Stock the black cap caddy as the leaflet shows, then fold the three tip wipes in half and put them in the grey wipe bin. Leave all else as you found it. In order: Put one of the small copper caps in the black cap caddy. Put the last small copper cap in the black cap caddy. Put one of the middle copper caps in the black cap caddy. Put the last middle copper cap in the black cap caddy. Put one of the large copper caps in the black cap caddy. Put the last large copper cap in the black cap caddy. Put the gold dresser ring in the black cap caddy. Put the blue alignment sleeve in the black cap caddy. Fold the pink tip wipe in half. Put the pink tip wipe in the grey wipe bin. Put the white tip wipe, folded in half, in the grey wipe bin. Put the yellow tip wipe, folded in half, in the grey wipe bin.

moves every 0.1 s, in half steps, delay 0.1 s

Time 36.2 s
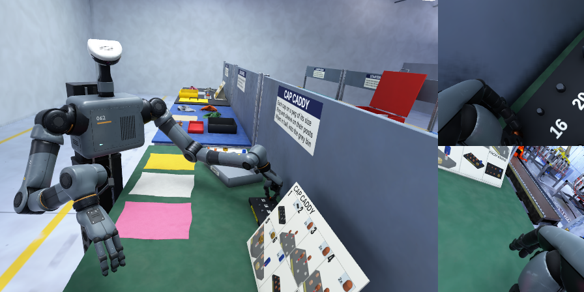C519 R429629397499600500574500433096t517487622i529606623m506607625r482607621e343625450 L570649524492600503401492511000t517465623i524443625m506455564r486457556e472616569

L500512500
L500514500t502490497i499508497
L500516500t502488496i499510496
L500520500t503486495i499512495
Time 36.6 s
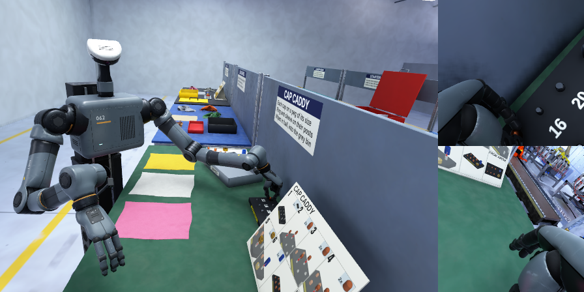C519 R428629397500600500574500433096t517487622i529606623m506607625r482607621e343625451 L570650524493600503401492511000t517466623i524444625m506455564r486457556e472616569

Lt504484494i499513494
L500516503t504481493i499514494
Lt504479493i499515494
hold
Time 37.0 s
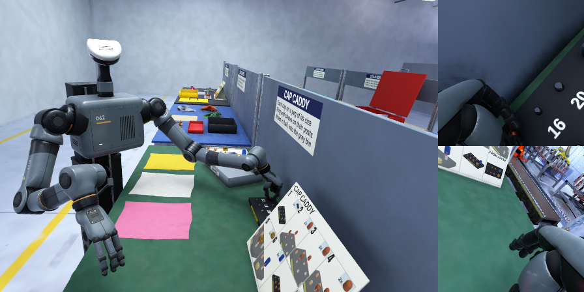C519 R428629397500600500574500433096t517487622i529606623m506607625r482607621e343625451 L570651524493600502401493511000t517466623i524445624m506455564r486457556e472616569

hold
L500512503t504480493i499515493
L500508503
L501504501
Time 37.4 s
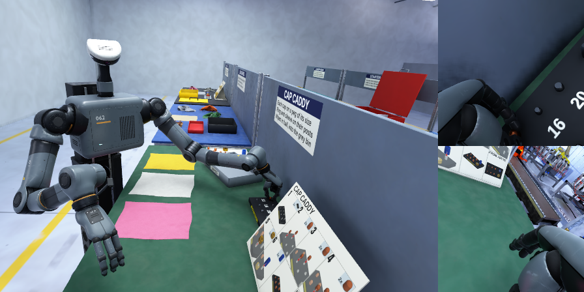C519 R428629397500600500574500433096t517487622i529606623m506607625r482607621e343625451 L569651524493600502401493511000t516465623i524445624m506455564r486457556e471616569

L501500501
L500498503
L500496503
Lt505484494i499513494
